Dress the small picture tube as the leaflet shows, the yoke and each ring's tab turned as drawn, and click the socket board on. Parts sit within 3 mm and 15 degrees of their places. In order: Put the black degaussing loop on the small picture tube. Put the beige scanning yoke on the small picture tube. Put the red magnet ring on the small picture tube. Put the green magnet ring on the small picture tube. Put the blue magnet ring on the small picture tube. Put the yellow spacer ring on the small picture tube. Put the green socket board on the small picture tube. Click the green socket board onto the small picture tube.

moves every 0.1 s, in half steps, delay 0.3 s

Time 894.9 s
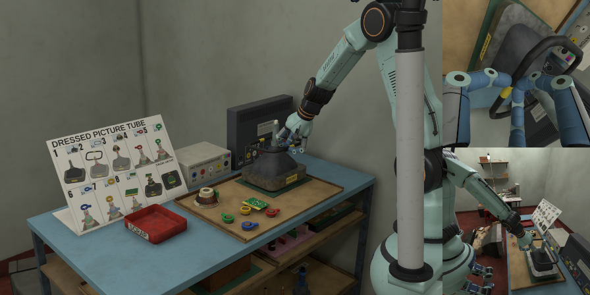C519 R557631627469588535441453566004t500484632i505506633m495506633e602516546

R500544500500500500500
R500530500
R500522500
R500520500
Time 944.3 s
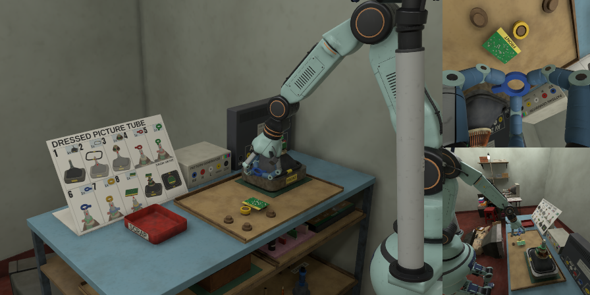C519 R527634590472593522413465535032t500475632i521512631m479511632e592516538

R526430603496480476500
R525434607486478471500
R524440611476480468500
R524450611475484472500
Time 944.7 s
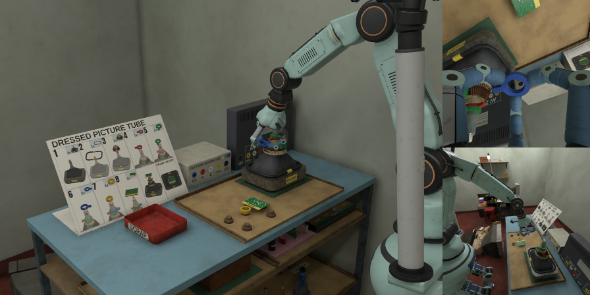C519 R533618612477595523406473519032t500475632i521512631m479511632e597515540

R524466605477488479500
R521486579487494488500
R516498554493498494500
R507502527
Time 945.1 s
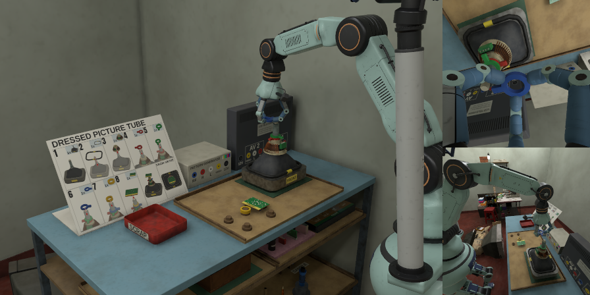C519 R540606635495600505400495508032t500475632i521512631m479511632e590526557

hold
hold
hold
hold
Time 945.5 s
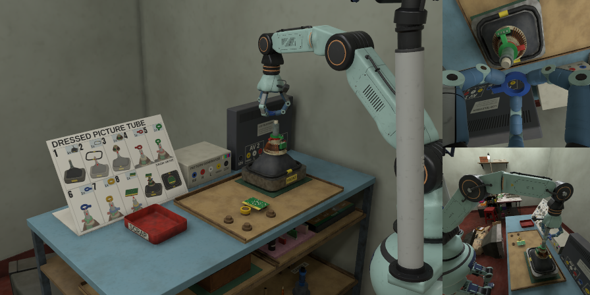C519 R543605645499600499400499506032t500475632i521512631m479511632e587538570

hold
R498500499
hold
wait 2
R517506492501500498500
